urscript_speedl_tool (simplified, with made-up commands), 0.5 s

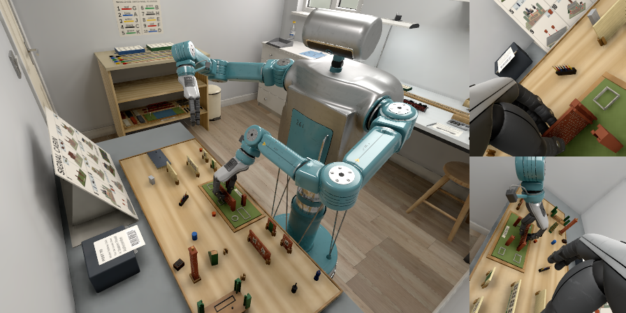R -132 447 864, 0 100 0, 23 0 -97, 96, tips 15 -12 123, 21 106 124, 4 106 125. L -8 618 637, 0 100 -1, 86 1 51, 12, tips 15 -33 125, 22 -60 125, 4 -61 125. Base. Camera 680, 2 59 81, 100 -4 0

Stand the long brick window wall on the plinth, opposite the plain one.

right: speedl(in_tool([0.000, 0.000, 0.000, 0.00, 0.00, 0.00]), a=5)
right: rq_move(0)
right: set_thumb([0.000, 0.000, 0.000])
right: set_index([0.000, 0.000, 0.000])
right: set_middle([0.000, 0.000, 0.000])
left: speedl(in_tool([0.000, 0.000, -0.042, 0.00, 0.00, 0.00]), a=5)
left: rq_move(219)
left: set_thumb([0.000, 0.000, 0.000])
left: set_index([0.000, 0.000, 0.000])
left: set_middle([0.000, 0.000, 0.000])
set_base([0.000, 0.000, 0.000])
